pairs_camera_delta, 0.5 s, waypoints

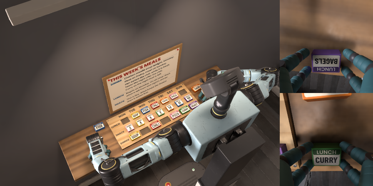R 434 40 1722, 5 61 79, 87 -42 26, 44, tips 19 -30 130, 19 31 131, -19 30 131, -19 -30 131. L -224 367 1512, 3 57 82, 81 -50 32, 57, tips 19 36 131, 19 -37 131, -19 -36 131, -19 36 131. Base. Camera 1461, -3 -58 -82

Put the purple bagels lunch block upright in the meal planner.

R: position x=+0 y=+0 z=+0 rotation rx=+0.7 ry=-0.2 rz=+0.1 grip=+7 thumb thumb_x=+0 thumb_y=-4 thumb_z=+0 index index_x=+0 index_y=+3 index_z=+0 middle middle_x=+0 middle_y=+3 middle_z=+0 ring ring_x=+0 ring_y=-4 ring_z=+0 | L: position x=+0 y=+0 z=+0 grip=-24 thumb thumb_x=+0 thumb_y=-4 thumb_z=+1 index index_x=+0 index_y=+9 index_z=+0 middle middle_x=+0 middle_y=+5 middle_z=+0 ring ring_x=+0 ring_y=-9 ring_z=+0 | base forward=+0 left=+0 turn_left=+0.0
